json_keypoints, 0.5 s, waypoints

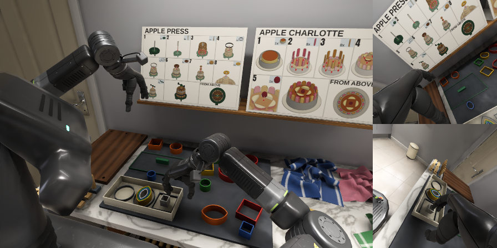R 420 -41 961, 0 1 -100, 9 100 1, 55, tips 15 12 124, 24 81 125, 6 82 125, -10 40 66, -22 39 59. L 554 151 1205, 0 0 -100, -100 0 0, 96, tips 15 12 123, 23 -106 124, 6 -106 125, -10 -40 66, -21 -39 60. Base. Camera -76 -231 1505, 83 27 -48, 30 -95 -2
{"right": {"points": [420.1, -42.7, 1081.0, 416.3, -78.7, 960.5, 423.2, -3.9, 961.4], "thumb": [14.8, 11.6, 124.3], "index": [24.3, 81.5, 125.4], "middle": [6.0, 81.9, 125.5], "ring": [-9.7, 40.1, 65.9], "little": [-21.6, 39.1, 59.3]}, "left": {"points": [554.3, 151.3, 1325.4, 496.0, 151.3, 1205.5, 612.0, 151.4, 1205.2], "thumb": [15.1, 12.3, 123.0], "index": [23.2, -105.6, 124.3], "middle": [5.9, -106.2, 125.3], "ring": [-10.1, -40.4, 65.8], "little": [-21.3, -39.2, 59.5]}, "base": [0.0, 0.0, 0.000]}

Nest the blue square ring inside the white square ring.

{"right": {"points": [405.5, -233.8, 1069.1, 397.0, -270.5, 949.2, 413.4, -197.6, 949.0], "thumb": [15.0, 11.7, 124.3], "index": [24.2, 81.6, 125.4], "middle": [5.9, 82.5, 125.5], "ring": [-9.7, 40.2, 66.3], "little": [-21.3, 38.8, 59.4]}, "left": {"points": [554.3, 150.5, 1325.3, 495.9, 150.3, 1205.5, 611.9, 150.5, 1205.2], "thumb": [15.1, 12.0, 123.1], "index": [23.1, -105.7, 124.2], "ring": [-10.4, -40.6, 66.1], "little": [-21.0, -39.3, 59.5]}, "base": [-0.1, -0.1, 0.000]}
